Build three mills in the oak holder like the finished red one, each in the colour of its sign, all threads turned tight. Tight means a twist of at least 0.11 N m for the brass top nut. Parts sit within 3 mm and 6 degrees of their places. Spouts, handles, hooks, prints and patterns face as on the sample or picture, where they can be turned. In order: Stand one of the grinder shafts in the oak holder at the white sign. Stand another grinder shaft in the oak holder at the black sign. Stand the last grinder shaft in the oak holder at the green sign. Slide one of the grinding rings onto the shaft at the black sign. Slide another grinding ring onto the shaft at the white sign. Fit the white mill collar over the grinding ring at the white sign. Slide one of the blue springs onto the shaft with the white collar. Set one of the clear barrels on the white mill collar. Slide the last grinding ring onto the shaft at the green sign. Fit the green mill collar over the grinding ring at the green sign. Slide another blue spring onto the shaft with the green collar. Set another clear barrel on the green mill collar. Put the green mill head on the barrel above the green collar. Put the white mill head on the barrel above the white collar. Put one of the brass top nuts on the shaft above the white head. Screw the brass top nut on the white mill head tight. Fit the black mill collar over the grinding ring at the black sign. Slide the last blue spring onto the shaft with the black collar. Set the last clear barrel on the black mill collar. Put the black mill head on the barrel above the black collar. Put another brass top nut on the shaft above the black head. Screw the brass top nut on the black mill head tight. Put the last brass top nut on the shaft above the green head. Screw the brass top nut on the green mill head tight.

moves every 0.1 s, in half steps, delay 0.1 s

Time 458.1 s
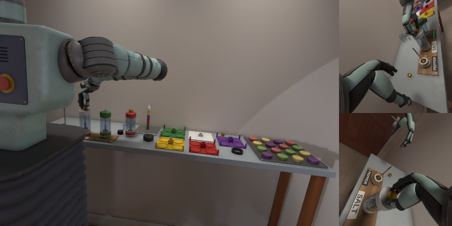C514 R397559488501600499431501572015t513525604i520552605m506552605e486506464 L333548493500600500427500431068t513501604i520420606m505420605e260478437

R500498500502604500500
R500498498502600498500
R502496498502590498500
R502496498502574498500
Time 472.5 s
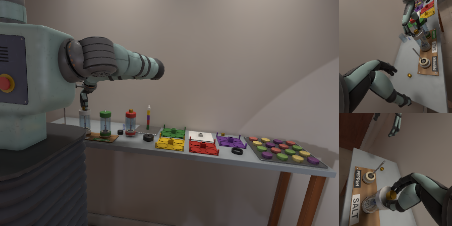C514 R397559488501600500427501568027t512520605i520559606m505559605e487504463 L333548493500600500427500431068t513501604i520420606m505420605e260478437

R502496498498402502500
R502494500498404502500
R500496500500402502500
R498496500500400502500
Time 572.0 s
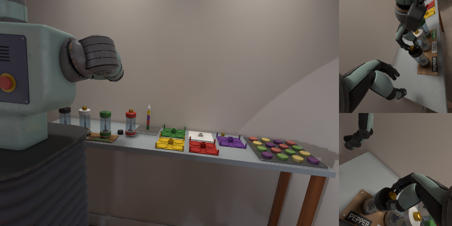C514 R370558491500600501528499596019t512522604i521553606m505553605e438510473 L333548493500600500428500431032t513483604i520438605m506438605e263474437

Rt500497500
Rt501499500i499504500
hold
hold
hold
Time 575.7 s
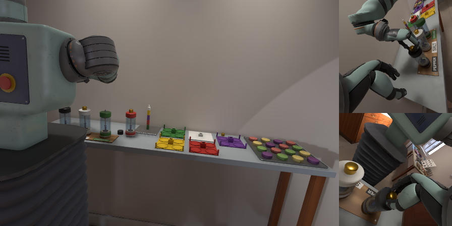C514 R370558491501600501471501404018t513522605i520553605m505552605e431513471 L333548493500600500428500431032t513483604i520438605m506438605e263474437

R502498498500530500500t501513497i499495499m500498499
R503496496500556500500t501508498m500497499
R504496497500578502500t501508498
R504498497500592502500t501508498i499494498m500495498
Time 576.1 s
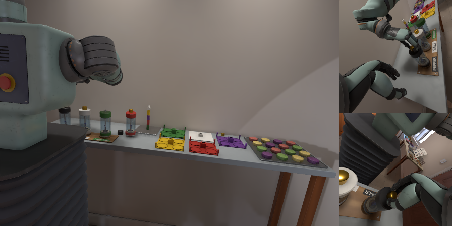C514 R369559491501600501444501417015t513525604i520553605m505553605e438515472 L333549493500600500428500431032t513483604i520438605m506438605e263474437

R504498497500598502500t501510497
R502498498500598502500i499494498
R500498498500598502500t502511497
R500498498500598500500e550496493
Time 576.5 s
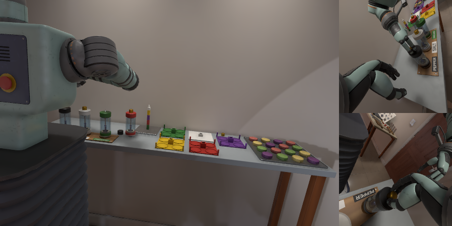C514 R370559491501600500403501476015t512525604i520552605m505553605e456519471 L334548493500600500428500431032t513483604i520438605m506438605e263474437

R502498498500598500500
R501498496502598502500
R502498498502598502500
R502498500500600502500
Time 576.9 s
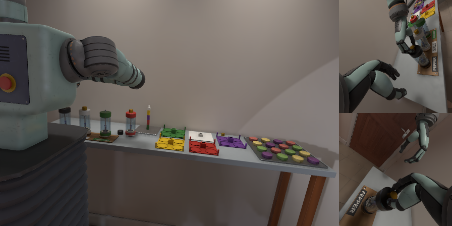C514 R370559491501600500412501548015t512525604i520552605m505553605e463517470 L333548493500600500428500431032t513483604i520438605m506438605e263474437

R502498498500600500500e451500508
R502498498502600500500
R502498500502600500500
R502498500502598500500
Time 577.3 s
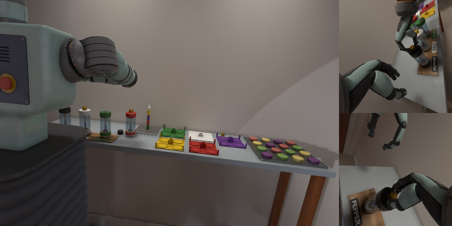C514 R370559491500600500469500595015t512525604i520552605m505553605e454516472 L333548493500600500428500431032t513483604i520438605m506438605e263474437

R502496498502586498500
R502496498500570498500
R502498498500542500500
Rt502508498i499496499m500496499
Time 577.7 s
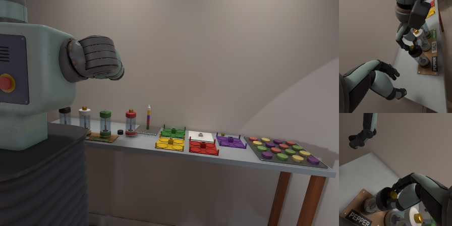C514 R369559491500600500529500596015t512525604i520552605m505553605e438508473 L333548493500600500428500431032t513483604i520438605m506438605e263474437

R504496497t501503500i500499500m500499500
Rt500499500i500501500m500501500
Rt500499500i500501500m500501500
Rt500498500i500502500m500502500
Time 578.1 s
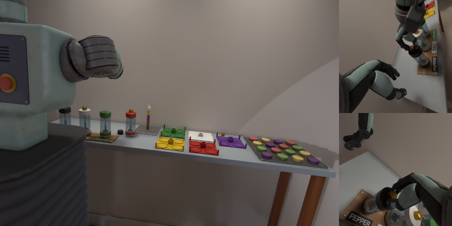C514 R370559491500600500529500596018t512523604i520554605m506554605e437508473 L334548493500600500428500431032t513483604i520438605m506438605e263474437

Rt500498500i500503500m500503500
Rt500497500i500504500m500504500
Ri500503500
Ri500502500
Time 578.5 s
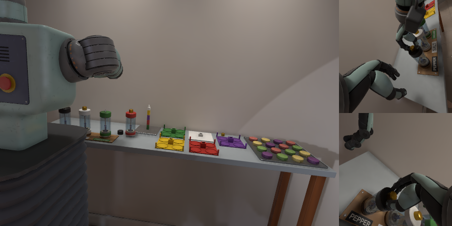C514 R370559491500600500529500596023t512521604i520557605m506557605e437508473 L333548493500600500428500431032t513483604i520438605m506438605e263474437

Ri500501500m500501500
Ri500501500
hold
R502498498500496500500
R502498498500472500500
R502496498500444500500
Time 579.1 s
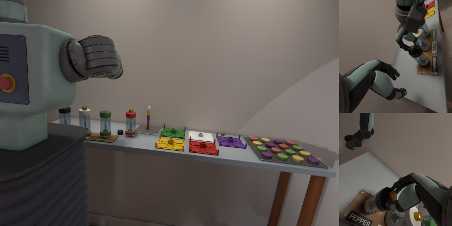C514 R369559491500600500525500597026t512520604i520559605m506559605e438508473 L333548493500600500428500431032t513483604i520438605m506438605e263474437

R504496497500422500500
R504498497500408500500
R504498497500402500500
R502496498500400500500
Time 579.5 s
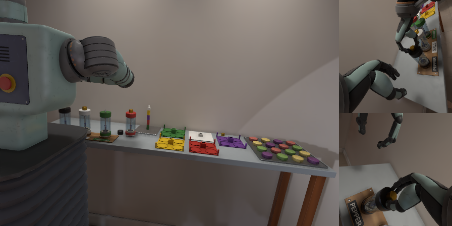C514 R370559491501600500456500590026t512520604i520559605m506559605e455518471 L334548493500600500428500431032t513483604i520438605m506438605e263474437

R500496498498402500500
R500498498498402500500
R502496498498402502500
R502496498498402502500
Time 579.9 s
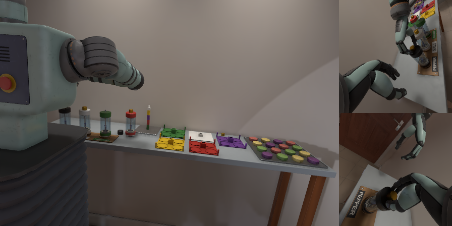C514 R370559491502600501411502545026t512520604i520559605m506559605e462518470 L333548493500600500428500431032t513483604i520438605m506438605e263474437

R502496498498402502500
R500494498498402500500
R500496498500402500500
R500496498500400500500
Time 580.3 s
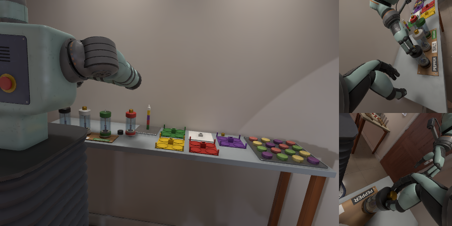C514 R370558491501600500404501473026t512520604i520559605m506559605e459518471 L334548493500600500428500431032t513483604i520438605m506438605e263474437

R501496496498402500500
R501494496500404500500
R502496498500414500500
R502498498500430500500
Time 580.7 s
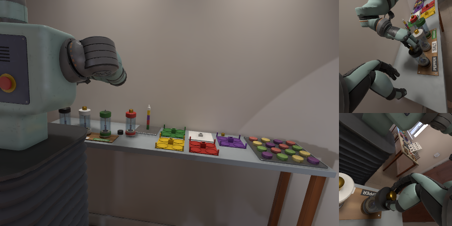C514 R369558491500600500453500412026t512520604i520559605m506559605e437514472 L333548493500600500428500431032t513483604i520438605m506438605e263474437

R503496496502460500500
R503496496502486498500
hold
hold
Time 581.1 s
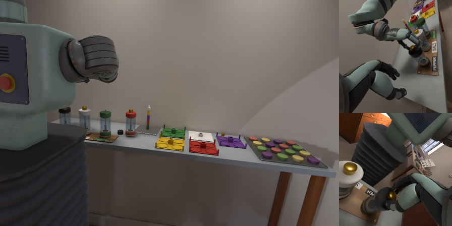C514 R370558491500600500470500405026t512520604i520559605m506559605e432512471 L333548493500600500428500431032t513483604i520438605m506438605e263474437

Rt501503500i500497500m500497500
Rt501505500i500495500m500495500
R501498496500500502500i500495500m500495500
Rt500504500i500494500m500495500
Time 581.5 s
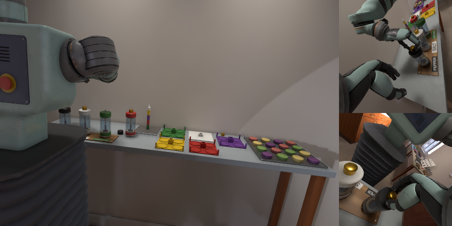C514 R369558491501600500470500405020t513523604i520556605m506555605e431512471 L333548493500600500428500431032t513483604i520438605m506438605e263474437

Rt500499500i500494500m500495500
Rt500501500i500499500m500499500
R502498498t501506499i499498499m500498499
R502498498500506500500t501512497i499497498m500497498
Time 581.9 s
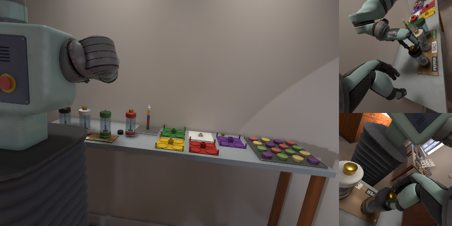C514 R369558491500600500470500405017t513523605i520553606m506553606e432513471 L333548493500600500428500431032t513483604i520438605m506438605e263474437

R502498498500530500500t501514496i499495498m499495497
R502498498500556500500t501512496
R504498497500578500500t501512497i499493499m499494498
R504498497500592500500i499493498
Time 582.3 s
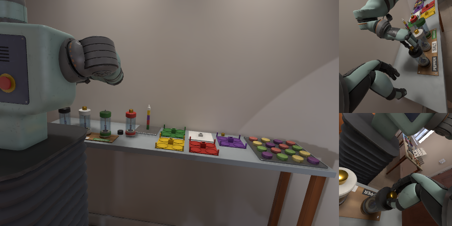C514 R369559491501600500443501418015t512525604i520553605m505553605e438515472 L333549493500600500428500431032t513483604i520438605m506438605e263474437

R504498497500598500500
R502498498500600502500
R502498498502598502500
R502498498500598502500e550490493
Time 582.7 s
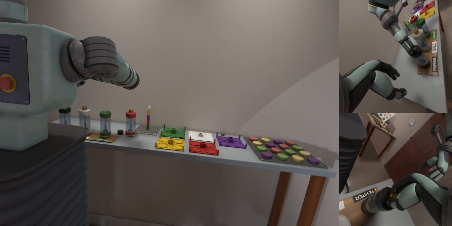C514 R370559491501600500402501478014t512525604i520552605m505552605e457518471 L334548493500600500428500431032t513483604i520438605m506438605e263474437

R502498498500598502500
R502498498500598500500e508490501
R502498498500598500500t503513496
R502498498500600502500
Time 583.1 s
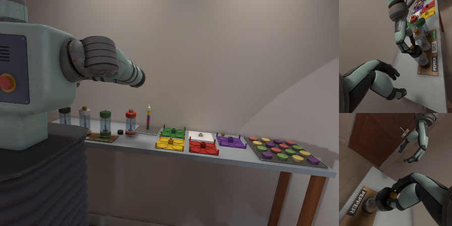C514 R370559491501600500413501549014t512525604i520552605m505552605e464515471 L333549493500600500428500431032t513483604i520438605m506438605e263474437

R502498500502600502500
R502498500502600500500
R502498498500600498500
R502498498500596498500
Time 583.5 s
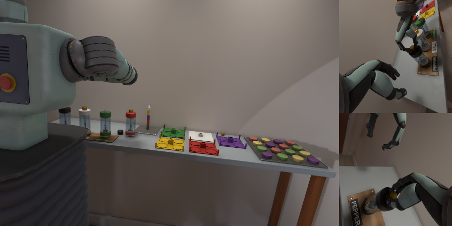C514 R370559491499600500470500596014t513525604i520552605m505552605e454513473 L333548493500600500428500431032t513483604i520438605m506438605e263474437

R502498500502586498500
R502498498502570498500
R502496498502542498500
Rt501509498i499495499m500495499
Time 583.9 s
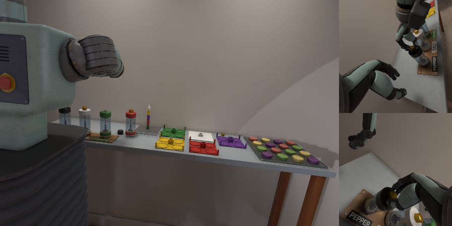C514 R369559491500600501528500596014t513525604i520552605m505552605e439506474 L333548493500600500428500431032t513483604i520438605m506438605e263474437

R504498497500502500500t500503499i500498499m500498499
Rt500499500i500501500m500501500
Rt500499500
Rt500499500i500502500m500502500
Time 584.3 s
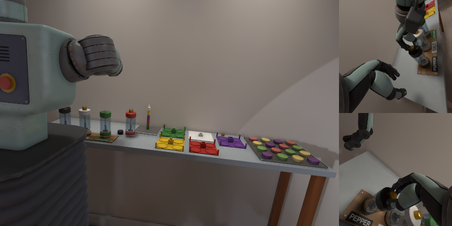C514 R370559491500600501530499595017t513523605i521553605m505553605e437505473 L334548493500600500428500431032t513483604i520438605m506438605e263474437

Rt500498500i500503500m500503500
R502496498t500496500i500506500m500505500
Rt500496500
Rt500498500
hold
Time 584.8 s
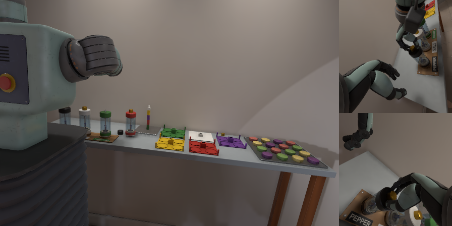C514 R370559491500600501530499595026t512520605i521559605m505558605e437505473 L333548493500600500428500431032t513483604i520438605m506438605e263474437

Rm501501500
hold
R502498498500496500500
R502498498500472500500
R502498498500444500500
R504496497498422500500
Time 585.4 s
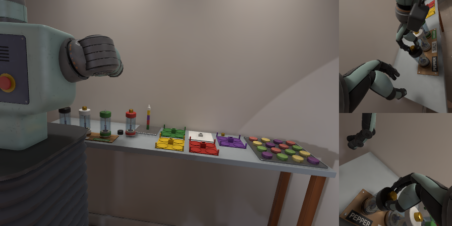C514 R369559491500600500522499598027t512520605i521560605m506559605e439507474 L333548493500600500428500431032t513483604i520438605m506438605e263474437

R504496497500408500500
R504498497500402502500
R502498498500402502500
R500496498500402500500
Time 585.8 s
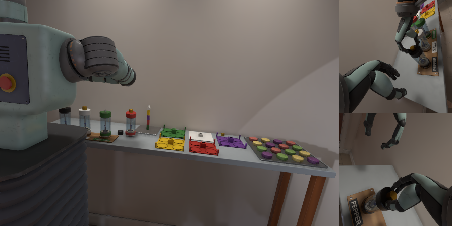C514 R370559491501600500449500586027t512520605i521560605m506559605e458516471 L334548493500600500428500431032t513483604i520438605m506438605e263474437

R500496498500402500500
R502496500498402502500
R502496500498402502500
R502496500498402502500e482510500
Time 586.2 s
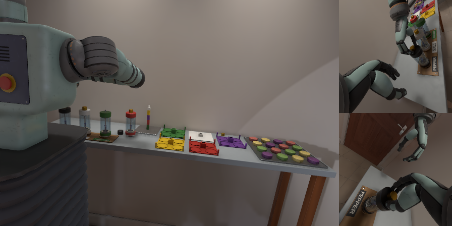C514 R370559491501600501404501529027t512520605i521560605m506559605e464515471 L333548493500600500428500431032t513483604i520438605m506438605e263474437

R502496498498402500500
R499496496500402500500
R499496496500400502500
R499494496500402500500
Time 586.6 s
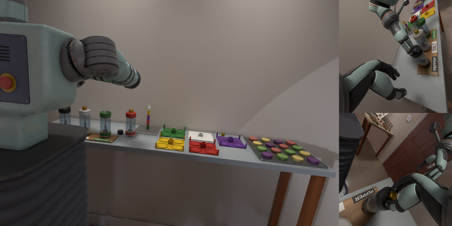C514 R370559491501600500406501465027t512520605i521560605m506559605e456517471 L333548493500600500428500431032t513483604i520438605m506438605e263474437

R502494498500404500500
R502496498500414500500
R501496496502430500500
R503496496502460500500
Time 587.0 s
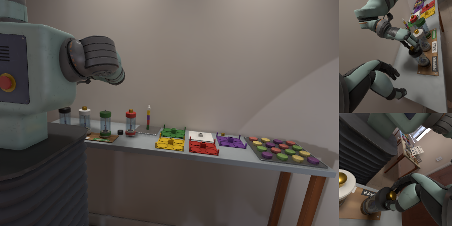C514 R369558491499600500457499410027t512520605i521560605m506559605e434513472 L333548493500600500428500431032t513483604i520438605m506438605e263474437

hold
R504498497502498498500
hold
hold
